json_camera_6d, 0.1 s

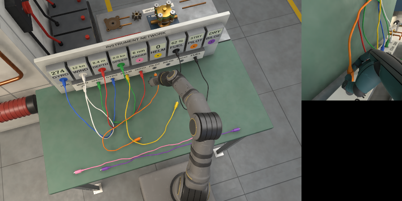R 25 -118 1242, 4 -43 90, -89 39 22, 4, tips 15 26 91, 15 48 92, 6 38 52. Base. Camera 1181, -1 -37 -93
{"arm": {"position": [0.025, -0.118, 1.242], "rotation": [0.446, 0.817, 0.365, -0.894, 0.388, 0.224], "gripper": 0.004, "thumb": [0.015, 0.026, 0.091], "index": [0.015, 0.048, 0.092], "middle": [0.006, 0.038, 0.052]}, "base": [0.000, 0.000, 0.000]}

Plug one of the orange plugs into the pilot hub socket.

{"arm": {"position": [0.027, -0.133, 1.246], "rotation": [0.463, 0.806, 0.370, -0.886, 0.410, 0.215], "gripper": 0.000, "thumb": [0.016, 0.035, 0.087], "index": [0.017, 0.038, 0.086], "middle": [0.006, 0.038, 0.052]}, "base": [0.000, 0.000, 0.000]}
